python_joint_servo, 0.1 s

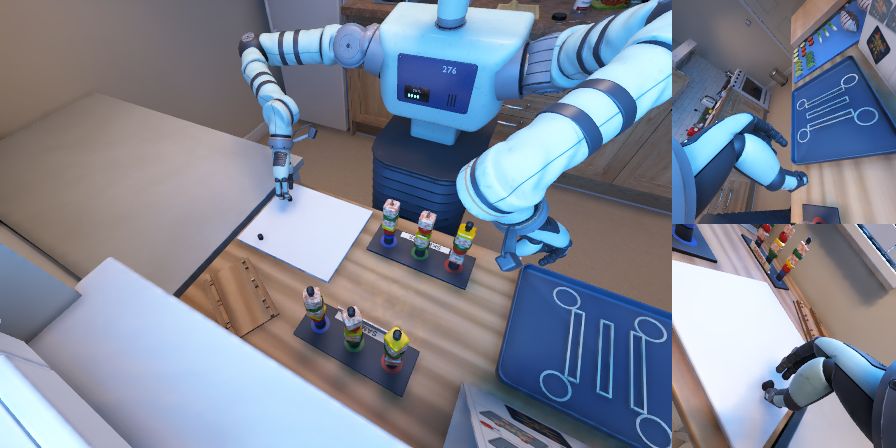R joints 35 87 -40 134 68 -62 65, 418 -267 47, 0 0 -100, 94 33 -1, 24, tips 13 21 104, 17 58 105, 4 57 105. L joints 130 54 -129 85 -104 126 -67, 496 294 200, -4 -2 -100, 55 -84 0, 27, tips 13 -12 105, 13 -67 105, 5 -37 62. Torso joints 228. Base. Camera 857 199 634, -52 -38 -77, -51 86 -8
right.servo_j([0.606, 1.517, -0.693, 2.344, 1.188, -1.084, 1.142])
right.gripper.move(0.024)
right.move_thumb(0.013, 0.021, 0.104)
right.move_index(0.017, 0.058, 0.105)
right.move_middle(0.004, 0.057, 0.105)
left.servo_j([2.265, 0.939, -2.247, 1.478, -1.823, 2.192, -1.170])
left.gripper.move(0.027)
left.move_thumb(0.013, -0.012, 0.105)
left.move_index(0.013, -0.067, 0.105)
left.move_middle(0.005, -0.037, 0.062)
torso.move(0.228)
base.move(0.000, 0.000, 0.000)

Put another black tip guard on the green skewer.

right.servo_j([0.608, 1.512, -0.695, 2.346, 1.185, -1.091, 1.148])
right.move_thumb(0.014, 0.021, 0.104)
left.gripper.move(0.028)
left.move_thumb(0.013, -0.011, 0.105)
